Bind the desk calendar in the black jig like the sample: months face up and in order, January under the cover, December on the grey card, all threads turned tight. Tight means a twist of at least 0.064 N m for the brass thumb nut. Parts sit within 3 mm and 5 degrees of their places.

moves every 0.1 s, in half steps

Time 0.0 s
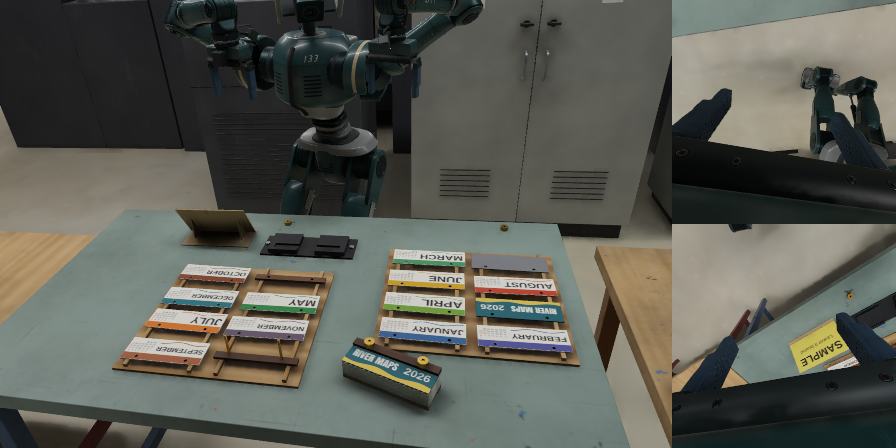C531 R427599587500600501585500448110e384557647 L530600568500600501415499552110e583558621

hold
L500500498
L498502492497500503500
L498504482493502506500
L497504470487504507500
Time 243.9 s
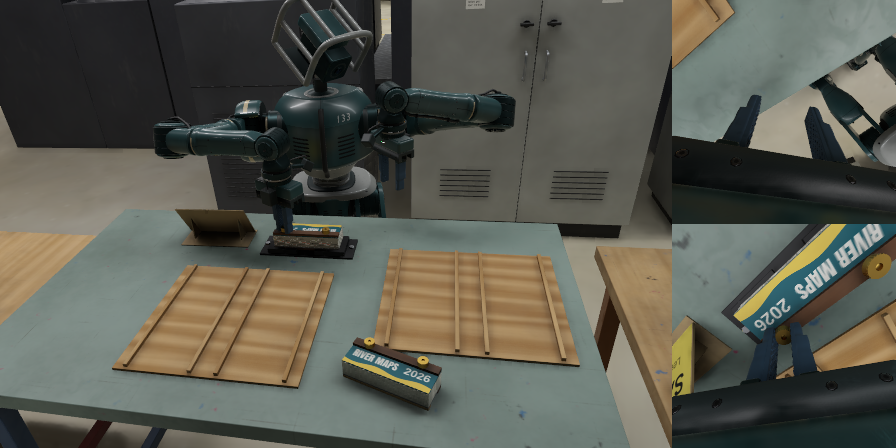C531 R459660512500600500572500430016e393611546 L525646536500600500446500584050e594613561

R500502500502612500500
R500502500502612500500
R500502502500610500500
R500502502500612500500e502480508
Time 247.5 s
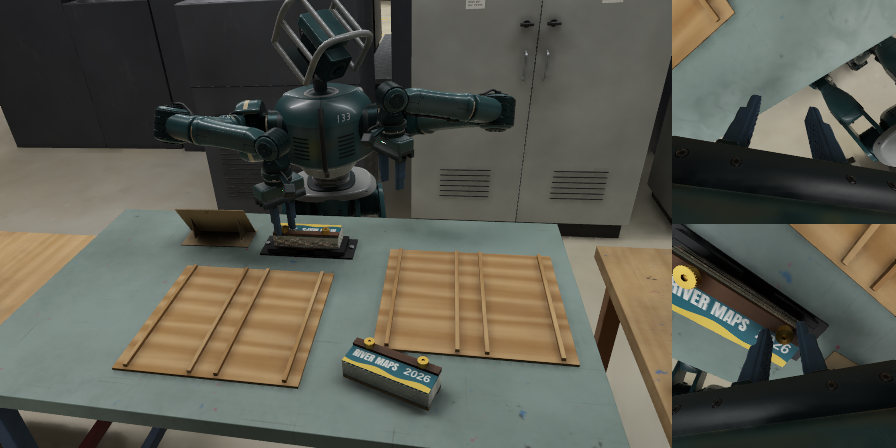C531 R459661512499600500427500432028e394602549 L525646536500600500446500584050e594613561

R500502500500388500500
R500500500498390500500
R500500500498390500500e499512496
R500500500500390500500
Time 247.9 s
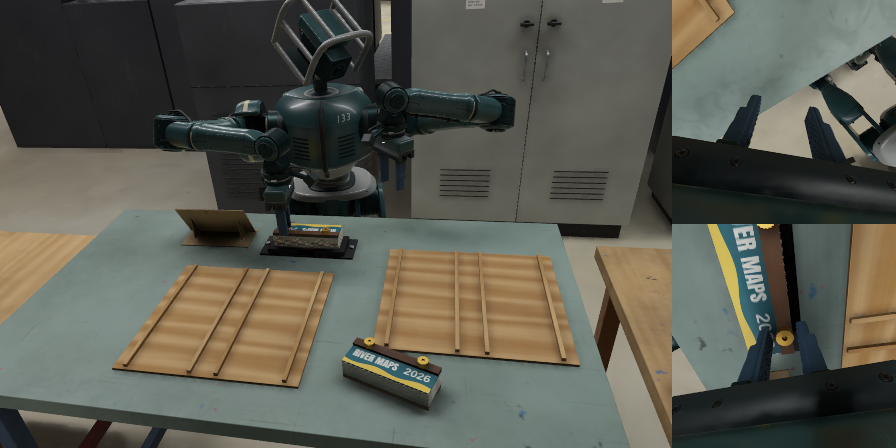C531 R459661512500600500500500400028e393607548 L525647536500600500446500584050e594613561

R500500500500390502500
R500500500500390502500
R500500500500390500500
R500500500500390500500e497512497
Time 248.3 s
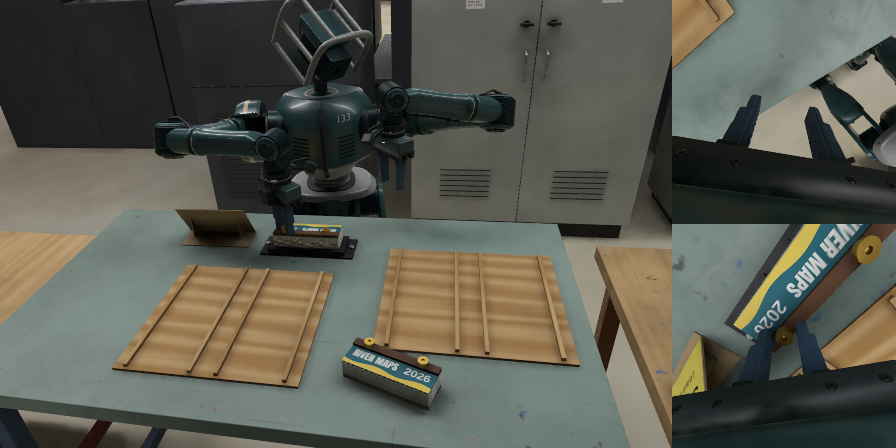C531 R459661512500600500574500432028e393611546 L525646536500600500446500584050e594613561

R500500500500388500500
R500502500500390500500
R500502498500392500500
R500500500498392502500e502508498
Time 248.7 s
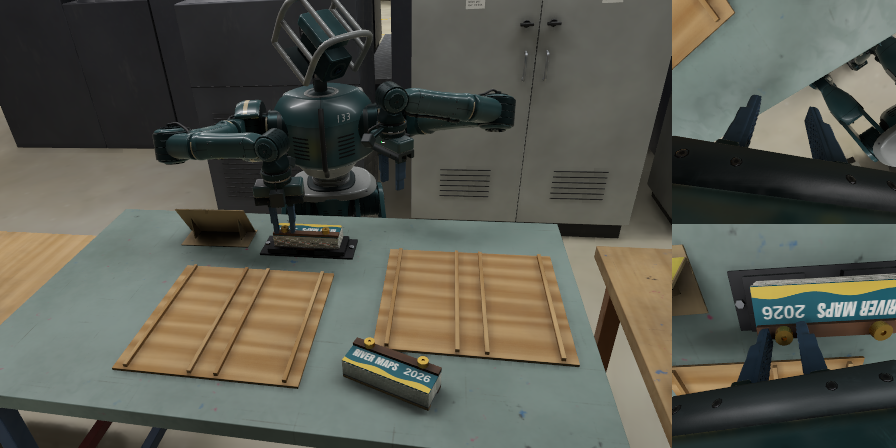C531 R459661512500600500600500508028e392614545 L525646536500600500446500584050e594613561

R500500502498390502500
R500498500500396500472
R500500498500430500500
R500502500500468500500
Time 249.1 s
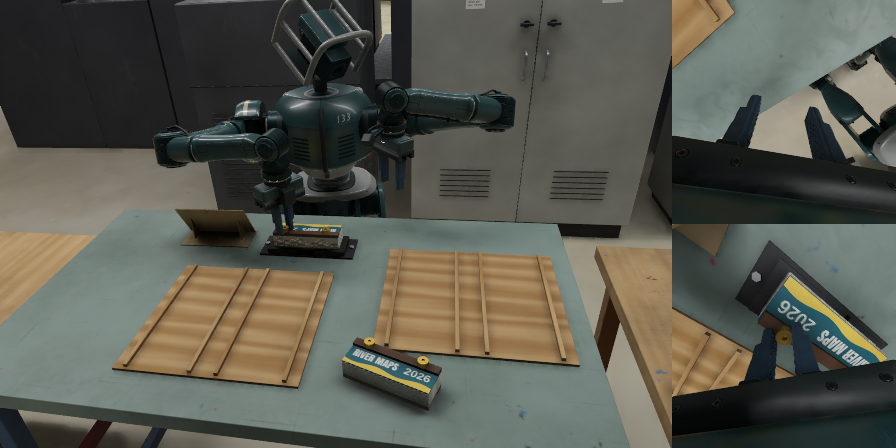C531 R459661512500600500576500565016e393616545 L525646536500600500446500584050e594613561

R500500502500488500500
hold
hold
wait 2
R500500500502528500500
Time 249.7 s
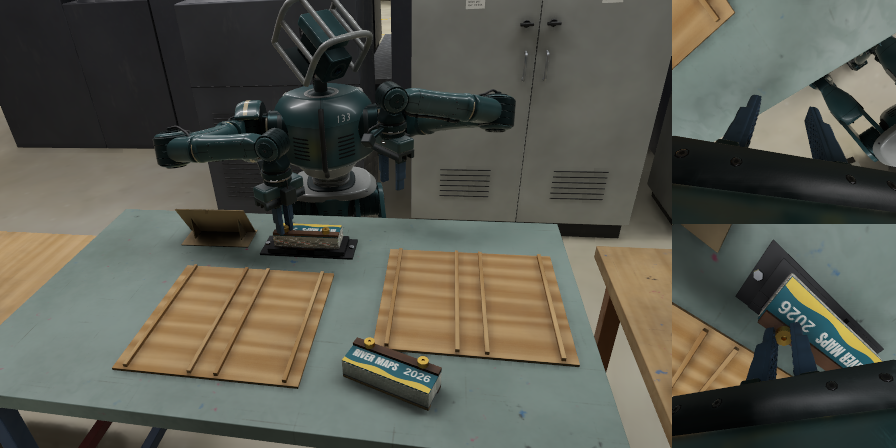C531 R459661512500600500574500567016e393616545 L525646536500600500446500584050e594613561

R500500500502556500500
R500500500500582500500e501484504
R500500502500598500500
R500500502500604500500
